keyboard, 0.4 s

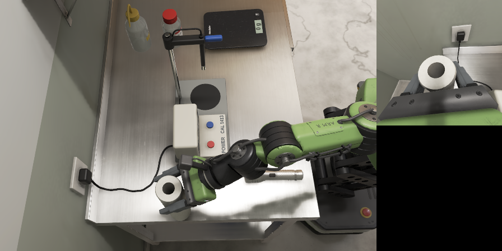R -118 763 179, -84 52 -18, -21 0 98, 65. Camera 971, -7 90 42, 100 8 0

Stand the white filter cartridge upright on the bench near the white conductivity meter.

> d3 r32 w3 x6
